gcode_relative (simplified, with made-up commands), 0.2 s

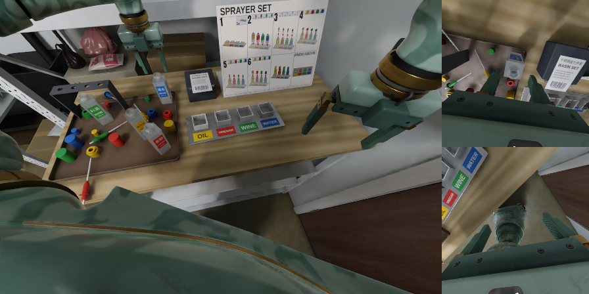R 398 -156 201, -1 0 -100, 0 -100 0, 110. L 557 392 148, 0 -1 -100, 46 -89 1, 57. Base. Head 18 60. Camera 154 21 456, 48 15 -87, 31 -95 0

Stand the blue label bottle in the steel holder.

T2 G91 G1 X-2.2 Y1.4 Z-14.8 A0.0 B0.0 C-0.5 S56.7
